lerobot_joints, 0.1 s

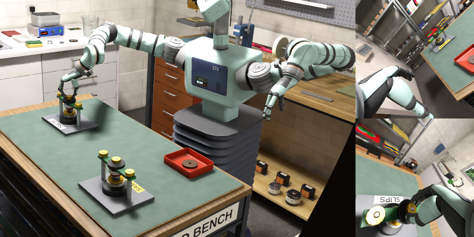R joints 94 74 -82 99 99 -108 134, 564 -345 135, 0 -1 -100, 61 -80 0, 20, tips 12 24 104, 20 56 105, 6 57 105. L joints 71 126 -50 111 133 -73 33, 398 461 281, 0 0 -100, -100 0 0, 81, tips 13 10 103, 18 -89 104, 3 -90 105. Torso joints 243. Camera 1547 996 767, -72 -57 -40, -64 76 7
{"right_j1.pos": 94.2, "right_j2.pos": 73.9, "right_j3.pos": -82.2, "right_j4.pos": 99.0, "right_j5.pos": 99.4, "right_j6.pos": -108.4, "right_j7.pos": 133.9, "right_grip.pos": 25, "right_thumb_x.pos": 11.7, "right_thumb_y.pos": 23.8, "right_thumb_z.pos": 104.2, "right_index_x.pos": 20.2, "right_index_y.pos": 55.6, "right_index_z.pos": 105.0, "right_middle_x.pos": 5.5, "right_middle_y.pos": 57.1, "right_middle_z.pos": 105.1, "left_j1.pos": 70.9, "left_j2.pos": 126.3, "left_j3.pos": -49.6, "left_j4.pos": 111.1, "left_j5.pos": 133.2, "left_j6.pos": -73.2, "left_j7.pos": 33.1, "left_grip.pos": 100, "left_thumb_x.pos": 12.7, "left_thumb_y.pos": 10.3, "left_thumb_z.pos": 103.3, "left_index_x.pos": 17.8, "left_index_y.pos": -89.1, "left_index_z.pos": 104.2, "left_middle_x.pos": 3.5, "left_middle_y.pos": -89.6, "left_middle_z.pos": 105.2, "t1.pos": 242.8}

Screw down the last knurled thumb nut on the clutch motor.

{"right_j1.pos": 95.6, "right_j2.pos": 72.5, "right_j3.pos": -83.9, "right_j4.pos": 97.5, "right_j5.pos": 102.5, "right_j6.pos": -112.1, "right_j7.pos": 140.2, "right_grip.pos": 7, "right_thumb_x.pos": 13.7, "right_thumb_y.pos": 37.6, "right_thumb_z.pos": 100.2, "right_index_x.pos": 19.1, "right_index_y.pos": 49.9, "right_index_z.pos": 103.1, "right_middle_x.pos": 4.6, "right_middle_y.pos": 49.4, "right_middle_z.pos": 102.1, "left_j1.pos": 70.9, "left_j2.pos": 126.3, "left_j3.pos": -49.6, "left_j4.pos": 111.1, "left_j5.pos": 133.2, "left_j6.pos": -73.2, "left_j7.pos": 33.2, "left_grip.pos": 100, "left_thumb_x.pos": 12.7, "left_thumb_y.pos": 10.3, "left_thumb_z.pos": 103.3, "left_index_x.pos": 17.8, "left_index_y.pos": -89.1, "left_index_z.pos": 104.2, "left_middle_x.pos": 3.5, "left_middle_y.pos": -89.6, "left_middle_z.pos": 105.2, "t1.pos": 242.9}
